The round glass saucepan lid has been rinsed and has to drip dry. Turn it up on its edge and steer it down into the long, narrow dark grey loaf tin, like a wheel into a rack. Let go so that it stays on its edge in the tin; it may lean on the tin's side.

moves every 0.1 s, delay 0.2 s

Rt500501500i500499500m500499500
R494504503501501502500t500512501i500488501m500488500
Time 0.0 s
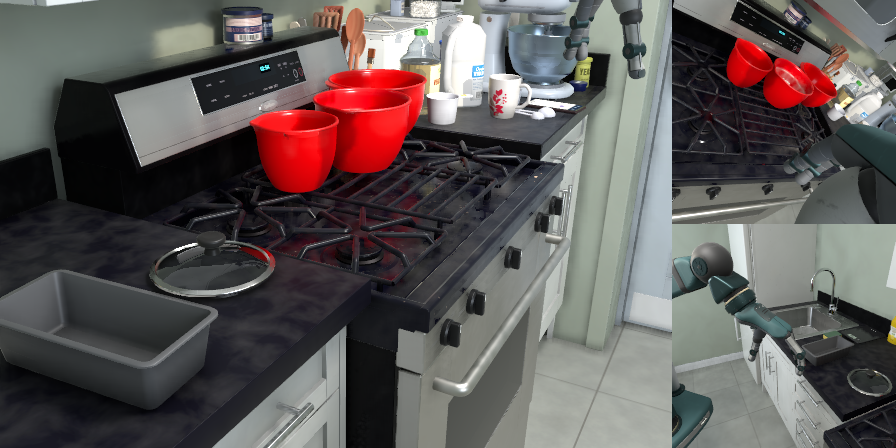C523 R576536457499600500473500596096t515488623i521606624m504606625e610523354

R484510506503501504500t500511501i500486501
R472517510504502507500t500514501i500487500m500488500
R464522514506503510500t500513500i500489500m500488500
R458526516506504513500t500506500i500495500m500489500
R455528516506504514500t500505500i500495500m500495500
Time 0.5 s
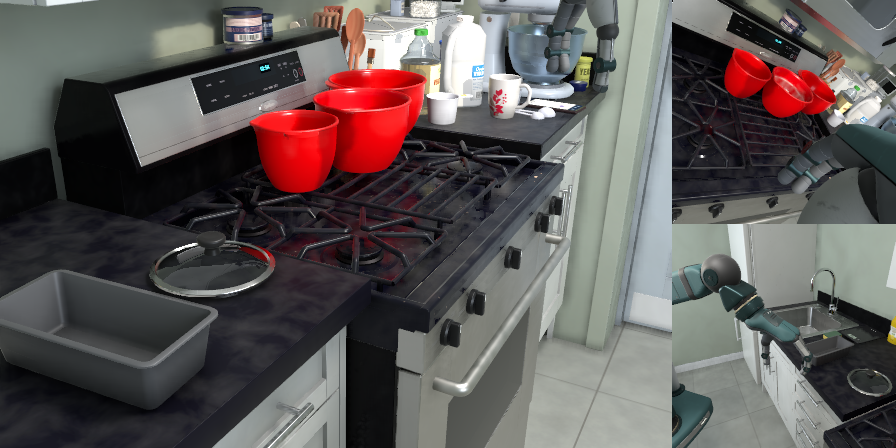C523 R568541460492600504475494597074t515502625i521590625m504593625e610523353

R453529515506503515500i500499500m500501500
R452530515506503515500t500507500i500496500m500500499
R452530514506503516500t500499500i500499500m500499500
R452530514505503517500t500504500i500496500m500496500
R452530513504503517500t500499500i500501500m500498500
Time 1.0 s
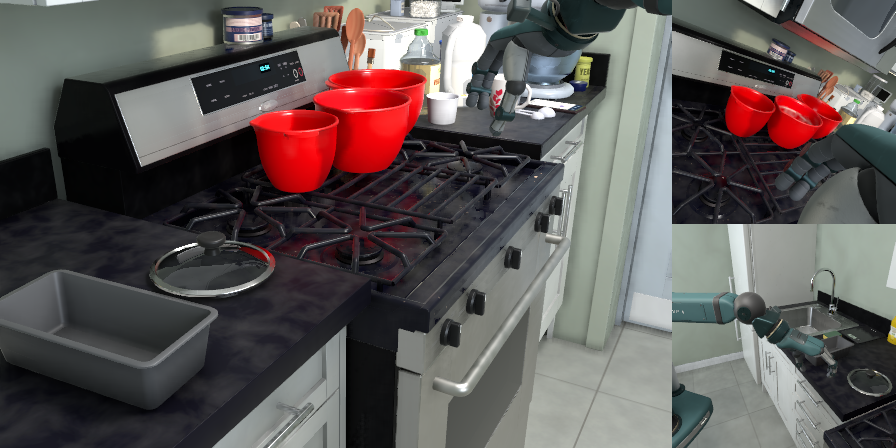C523 R544555469469594514484480597058t515511625i521583625m504586625e608523355

R452530512503502518500i500501500m500499500
R452531511503502518500
R452531511503502519500
R452531510502501519500
R452532509502501520500
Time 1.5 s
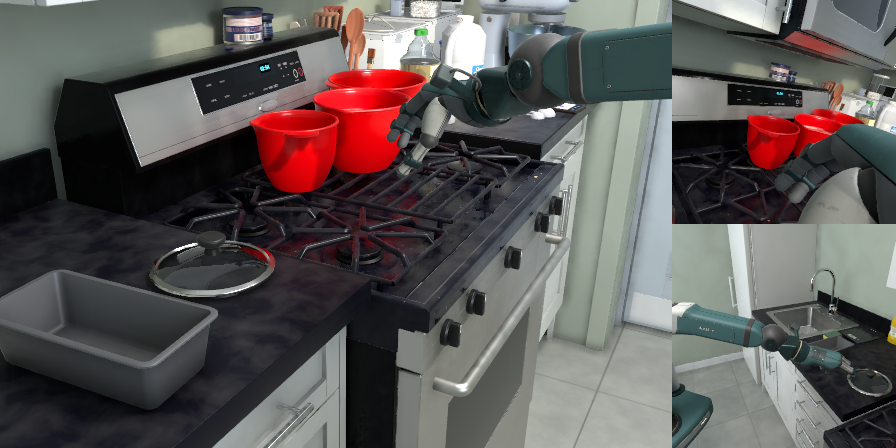C523 R519570475443580521496472596058t515511625i521583625m504583625e602525363

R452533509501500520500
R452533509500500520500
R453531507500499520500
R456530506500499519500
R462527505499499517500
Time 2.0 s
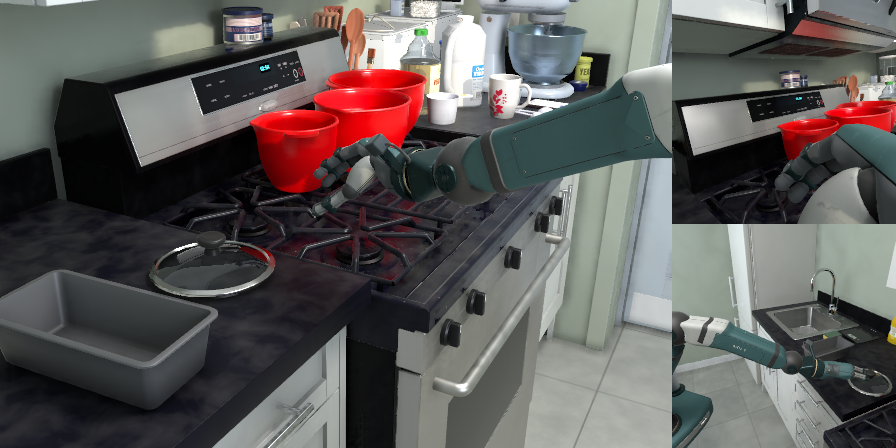C523 R494585480420556522506472596058t515511625i521583625m504583625e589532376

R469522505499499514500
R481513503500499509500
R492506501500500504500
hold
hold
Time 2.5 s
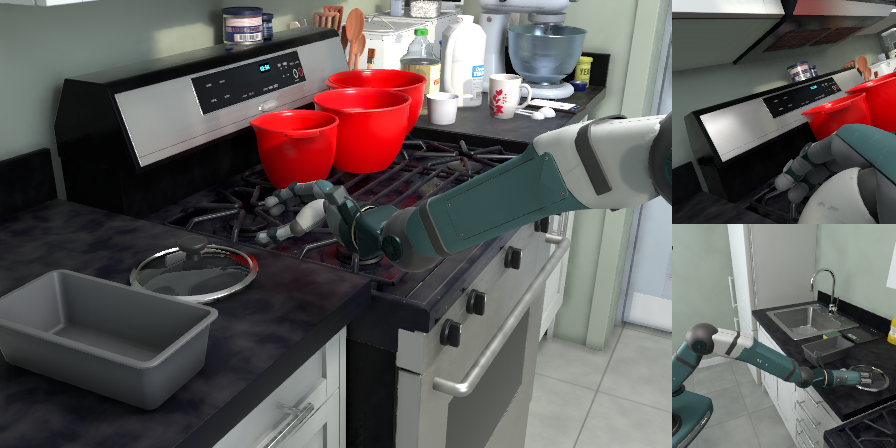C523 R478595482409537520511475596058t515511625i521583625m504583625e576543387

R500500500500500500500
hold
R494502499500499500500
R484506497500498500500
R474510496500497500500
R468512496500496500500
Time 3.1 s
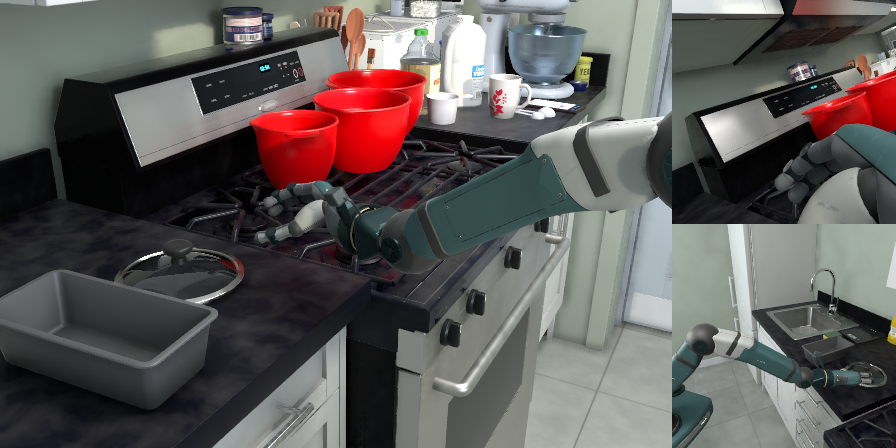C523 R477596482409536519511475596058t515511625i521583625m504583625e575544388

R466513495500496500500
R465513495500496500500
R468512497500496500500
R472510499
R478508501500498501500
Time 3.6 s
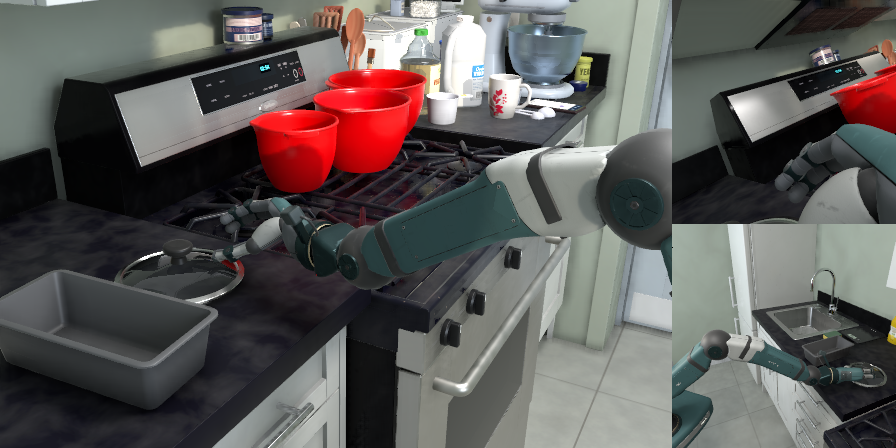C523 R461602479408537513504475597058t515511625i521583625m504583625e566552391

R483507501
R487506502501499500500
R489504502501499500500
R492503501
R496501501
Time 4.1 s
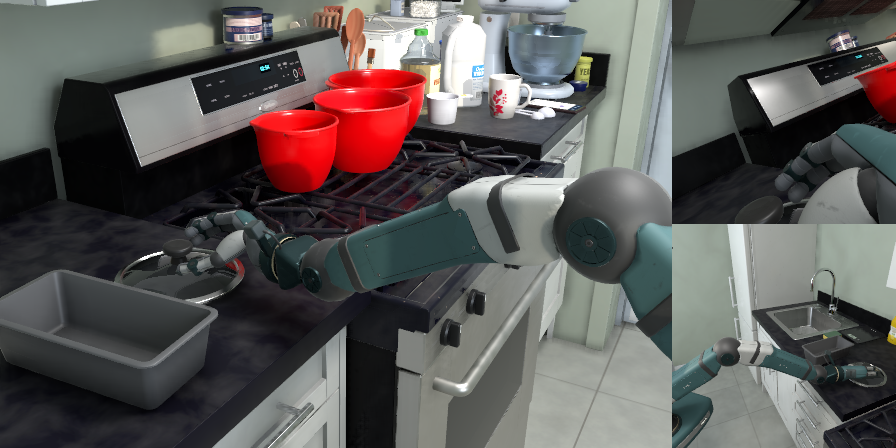C523 R450606479407536510500475597058t515511625i521583625m504583625e560561393

hold
hold
hold
Rt498500500
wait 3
R499501501t499507500i500493500m500493500
R497502502t499505500i500495500m500495500
Ri500495500m500495500
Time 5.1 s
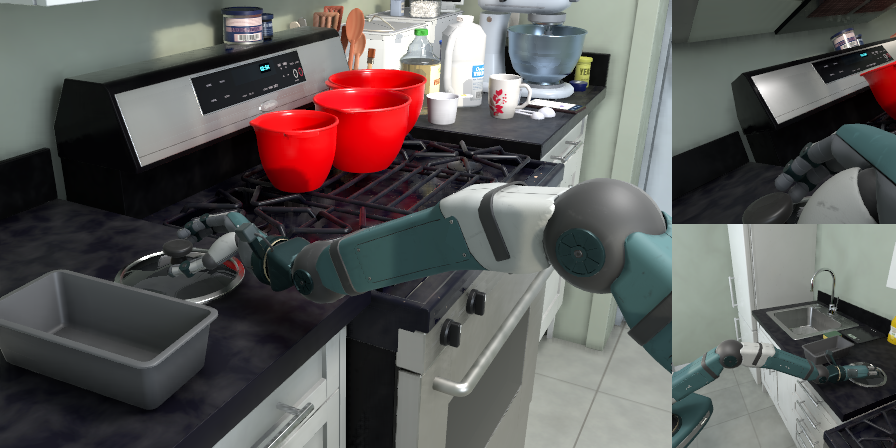C523 R448607479407536509500475597059t516510625i521583625m504583625e558563394

Rt498504500i500495500m500495500
Ri500495500m500495500
Rt498504500i500501500m500495500
Rt498505500i500501500m500495500
Rm500495500
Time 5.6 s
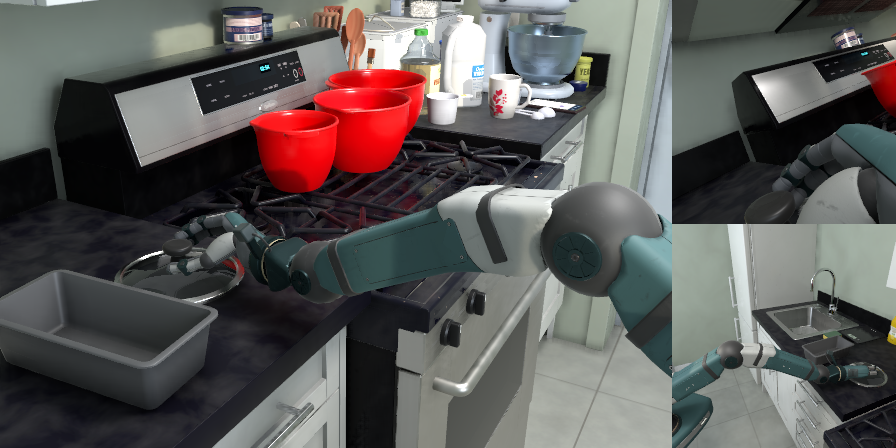C523 R447607480407536509500475597046t517514625i521577626m504575625e558564394

Rt498506499m499500500
Rt498506500m500501500
Rt498506500
Rt498505500
Rt497506499
Rt497507499
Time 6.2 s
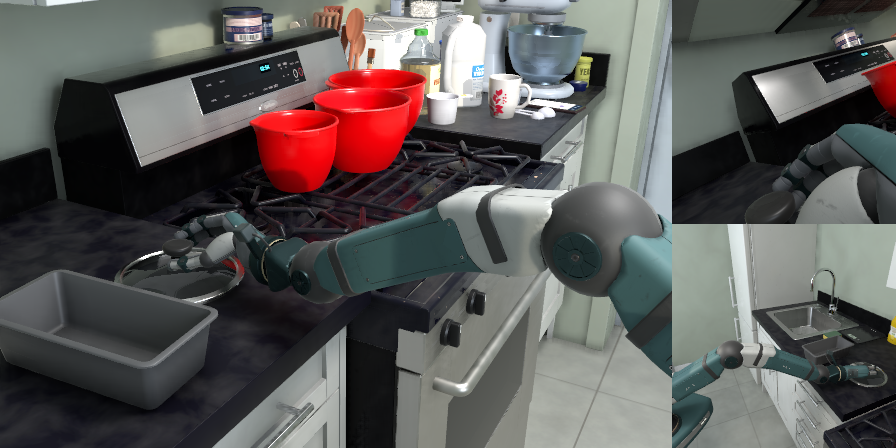C523 R447607480407536509500475597039t518522625i521578626m504573626e558564394

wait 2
Rt497504500
Rt497504500
Rt497505500
Rt497505500
Rt497506498i500495499m500497499
Rt499517494i500487498m500493498
Rt500526489i499480496m500489497
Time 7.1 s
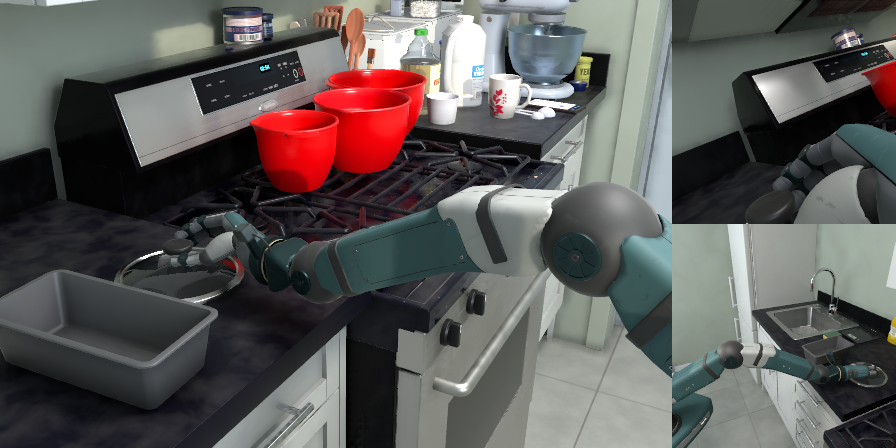C523 R447607480407536509500475597032t518529625i521578626m504573626e558564394

R500500501t501528489i499480496m500489497
R500491500t502527489
R500479500i499479495
R500462500
R501451499500500500500m500494498
R500445497501499498500
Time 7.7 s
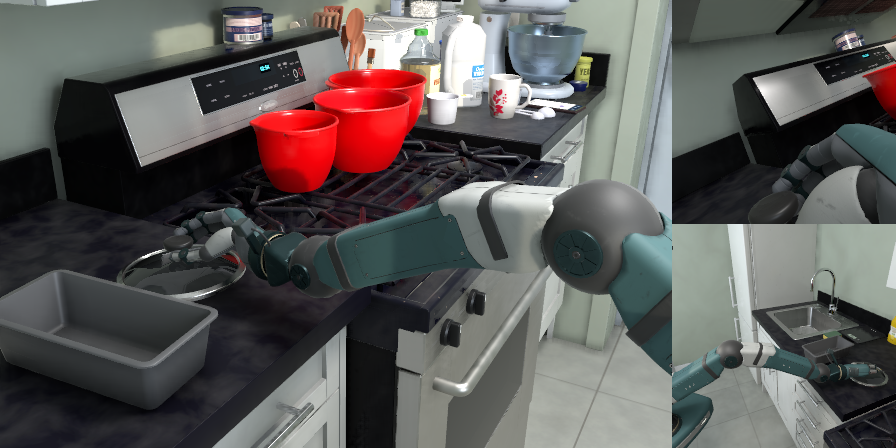C523 R447604480407536509500475597025t516532624i521576625m504568624e559562394

R498444493503498496500
R495448487507497493500
R492457481511495490500
R490471477513494488500
R490482475513493487500
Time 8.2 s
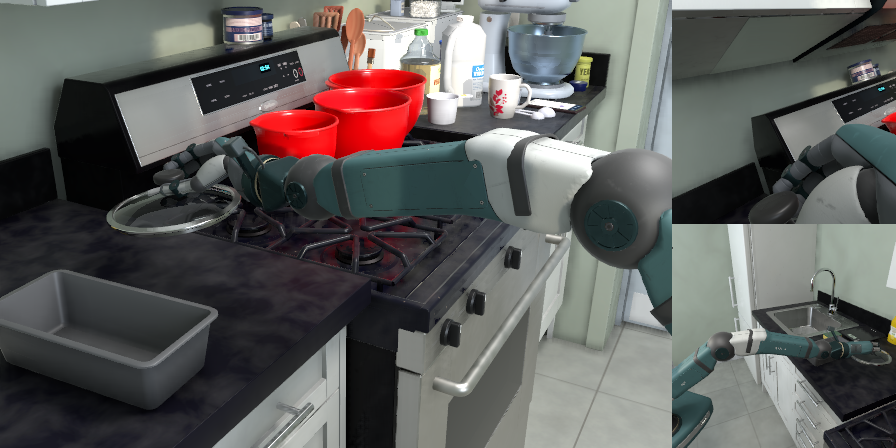C523 R446578477409541509496471596025t516532624i520576625m504568624e562554389

R490487475513493487500
R490489474513493487500t504526489
R491490475513493488500
R491491474514493488500
R491492474514492488500
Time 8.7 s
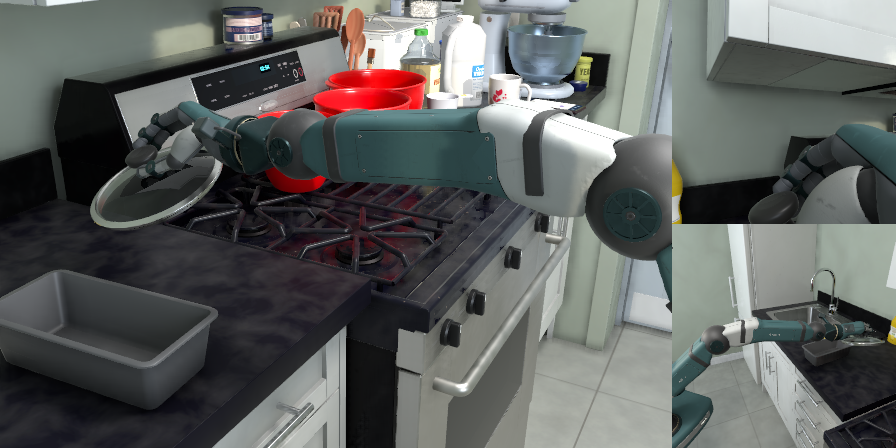C523 R441569465419558511477452585024t516532624i520576625m504567624e563550384

R491493474514492488500
R492494473514492488500
R493496473514492489500
R493497473514492489500
R493498473514492489500
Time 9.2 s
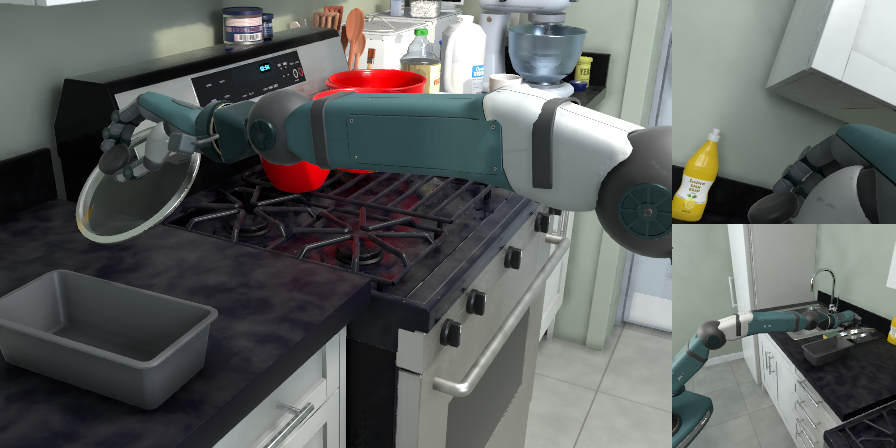C523 R438566453431571517455440567024t518533624i520576625m504567624e563547379

R493500473514491489500
R494501473514491489500
R494501473514491490500
R495501473515491490500
R495503473515491491500
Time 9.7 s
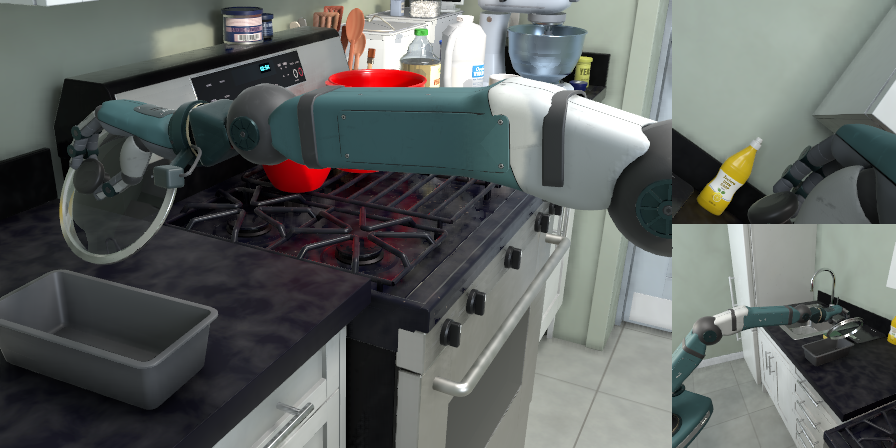C523 R435566440443577527435437543024t519533624i520576625m504567624e563545374

R496504473515491491500
R496504472515491491500
R497506472515491491500
R497507473514491491500t500525490m500496499
R497508475513492492500
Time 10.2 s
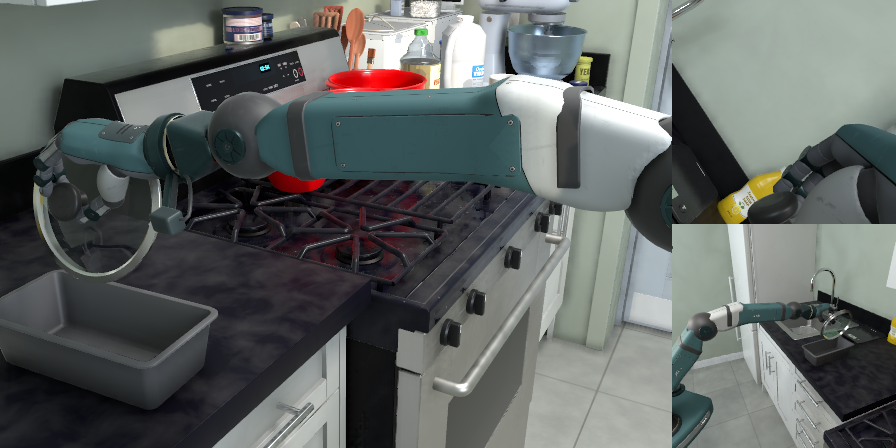C523 R433568426450577539421441515024t519533624i520576625m504567624e564542368

R498507478511493494500
R498506483508494495500
R499502490505497497500
R500500496
hold
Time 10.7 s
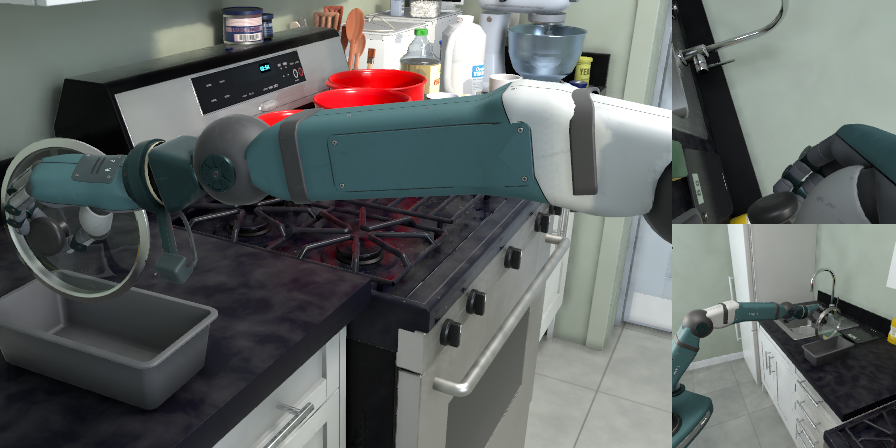C523 R431572415453574549414450492024t519533624i520576625m504567624e564540364

R501499500500500500500
R501500500t499525490i501479495
R502508499503499499500
R503518499506498498500
R503526498507497497500
R503529498506498498500
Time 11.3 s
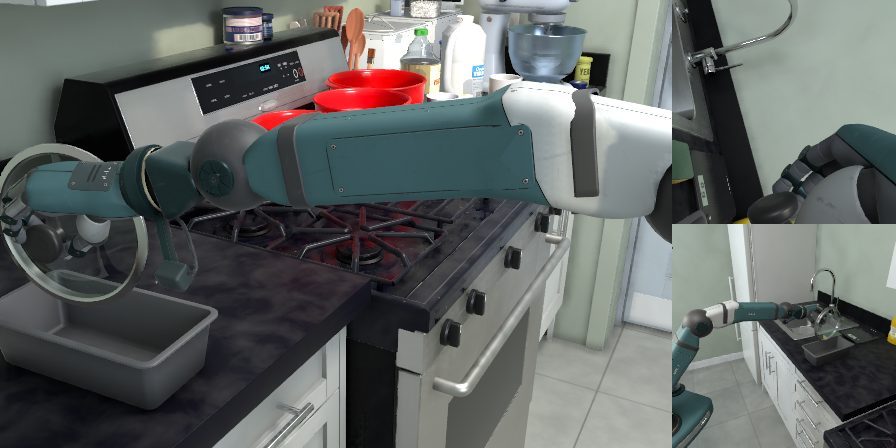C523 R432575414453572551413452488024t519533624i521576625m504567625e564540364

R502529499504499499500
R501528500502499499500
R501522500
R501517500
R501511500
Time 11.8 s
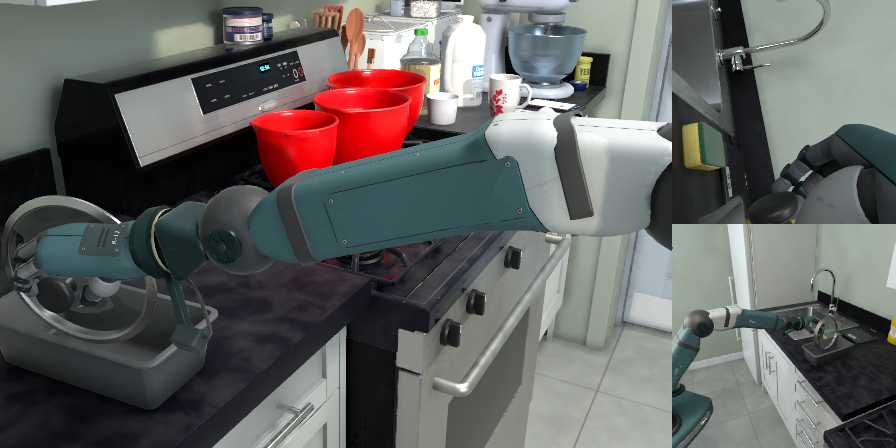C523 R432588414454570555412456482024t518533624i522576625m504567625e563541364

R501509501
R501505501
hold
R501499500
hold
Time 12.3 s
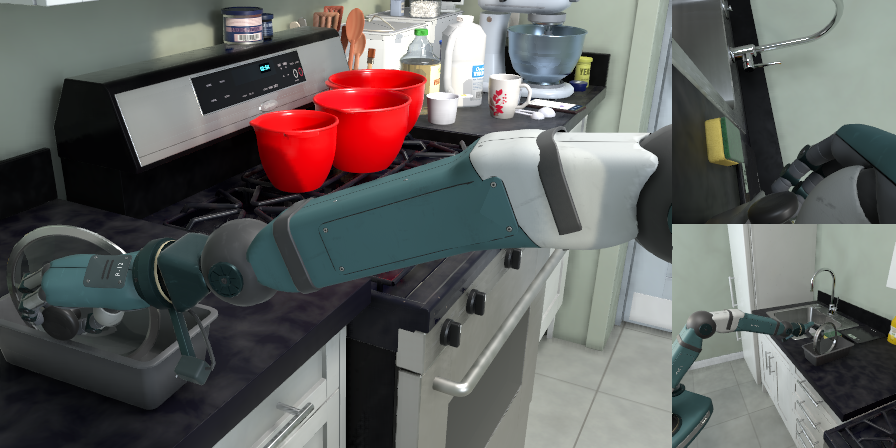C523 R432595414454570555412456482024t518533624i522576625m504567625e562542365

R500500500t499519493i499484497m500496499
R500499499t499507498i500495499m500499499
R499499499t500499500i500501500m500501500
R499499498t500497500i500503500m500503500
R499499498t499495500i500505500m500505500
R500500498t497483500i500510500m500511500
R500500498t495480500i500506500m500512500
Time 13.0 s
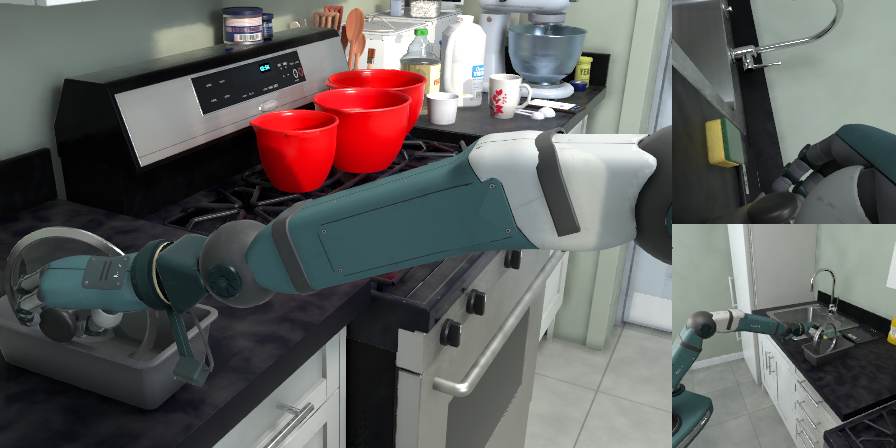C523 R432595413454570554412456482027t520531624i522578625m504569625e561542364

R500501498500500500500t495480500i499500500m500506500
R499500498t497493500i499493500
Rt499501500m500498500
R500500499t500502500i500499500m500502500
R500500499500500500500
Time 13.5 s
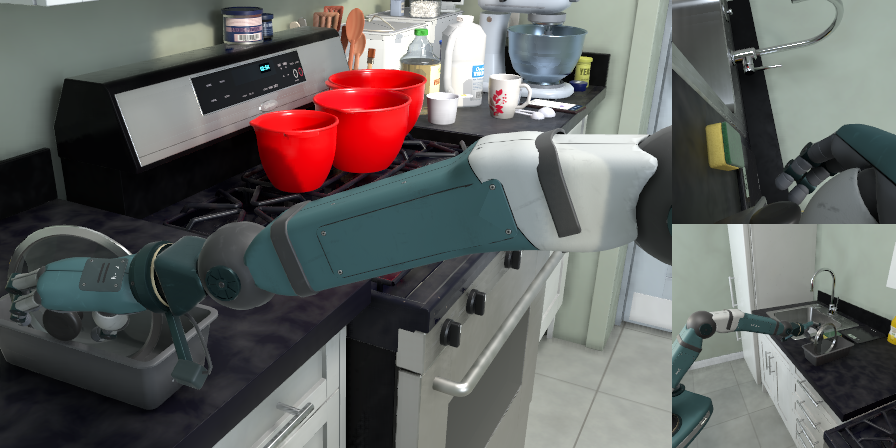C523 R431595412453570554412456481057t515510624i521583625m504580625e561542364

R501499498
R503495496
R506490493500499500500
R510484488
R514479484500498500500
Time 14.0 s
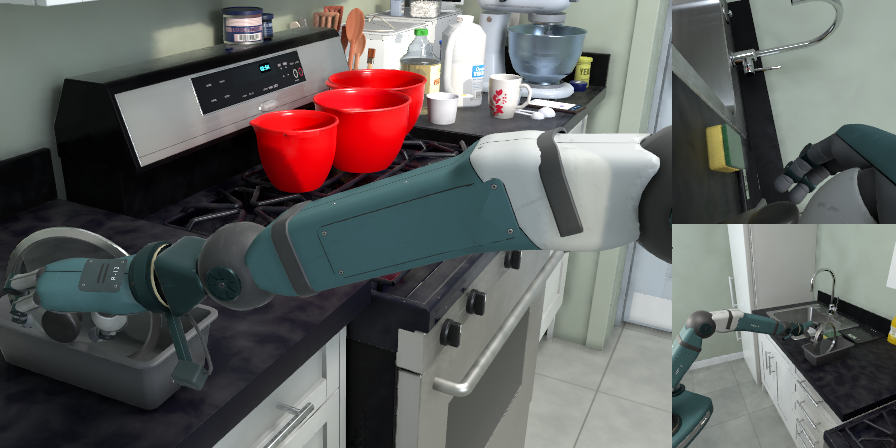C523 R432594411453570554412456481055t515512624i521581625m504582625e563541363

R517474481500498500500
R518471480500498500500
R516469482500498500500
R514469484500498499500
R512472486
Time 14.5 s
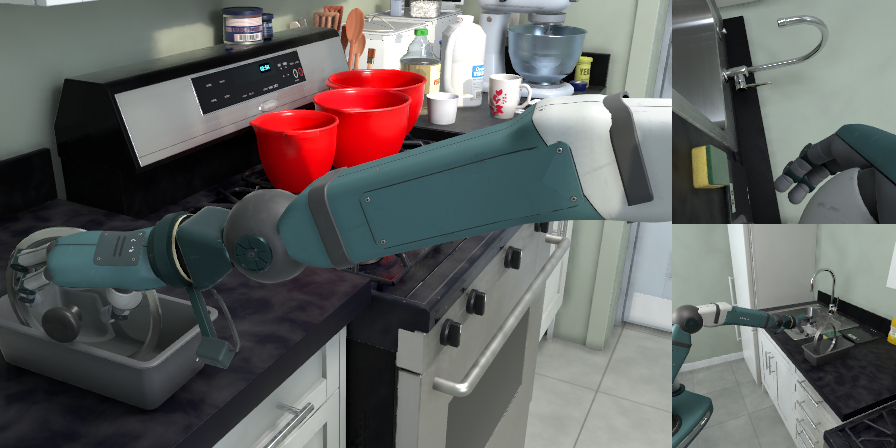C523 R439583403451570553413456478055t515512624i521582625m504582625e571535359

R509477489500499500500
R505487494
hold
hold
hold
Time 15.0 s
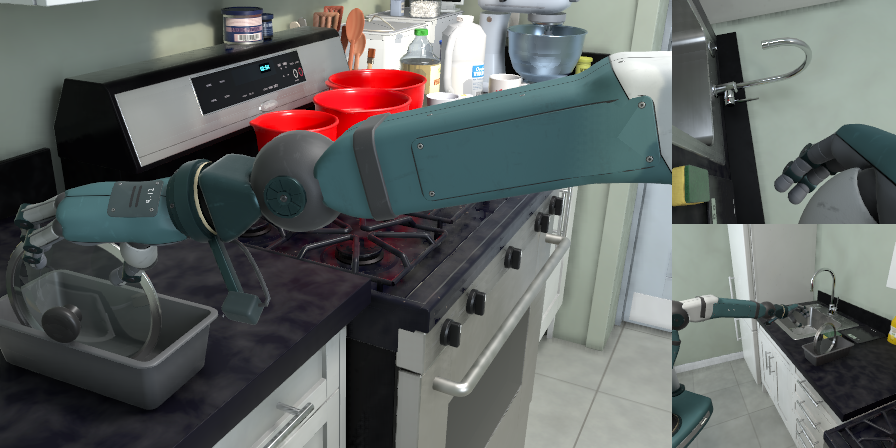C523 R444571397450569552414456476055t515512624i521582625m504582625e579530356

hold
hold
hold
hold
hold
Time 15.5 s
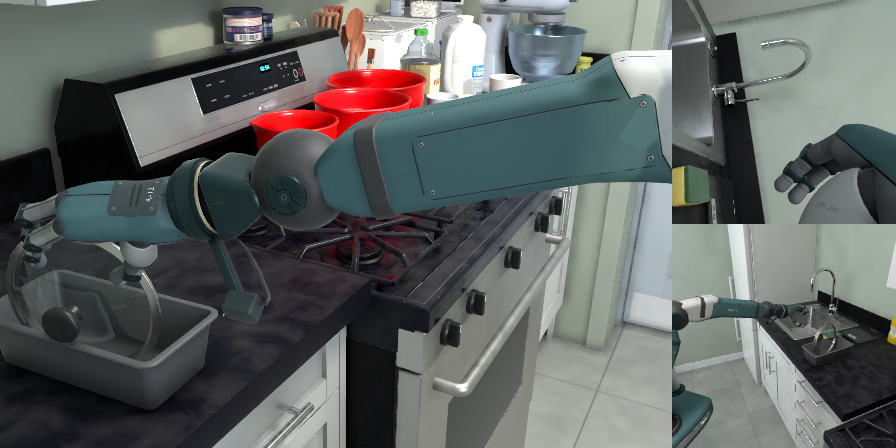C523 R444571397450570552414456476055t515512624i521582625m504582625e579530356

hold
hold
hold
hold
hold
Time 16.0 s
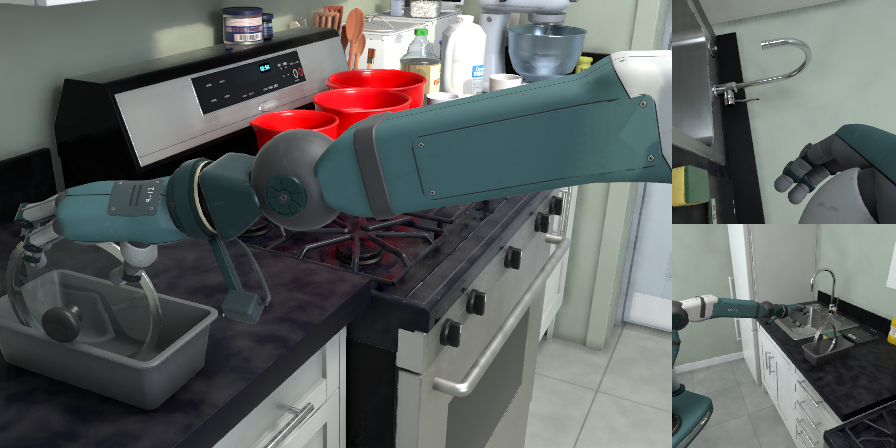C523 R444571397450570552414456476055t515512624i521582625m504582625e579530356

done
